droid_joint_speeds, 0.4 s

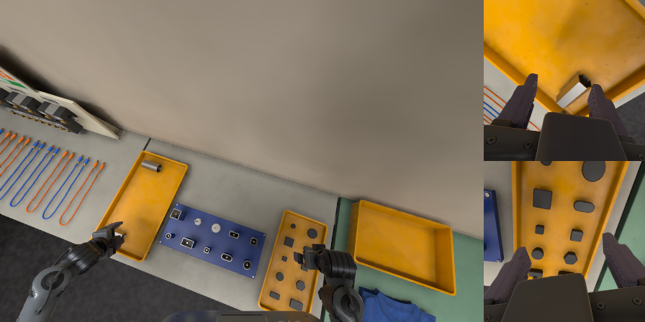R joints -54 0 -1 138 7 -84 -6, 139 -249 173, 0 0 -100, 0 -100 0, 94. L joints -52 34 25 113 -35 -39 -39, 219 497 124, 34 14 -93, -93 -9 -35, 66. Torso joints 633. Base. Head 0 69. Camera 216 0 940, 36 0 -93, 0 -100 0

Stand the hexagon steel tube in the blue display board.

[0.00, 0.00, 0.00, 0.00, 0.00, 0.00, 0.00, 0.00, -0.09, 0.23, -0.19, -0.05, 0.55, -0.34, -0.62, 0.29, 0.000, 0.000, 0.000, 0.000, 0.00, 0.00]
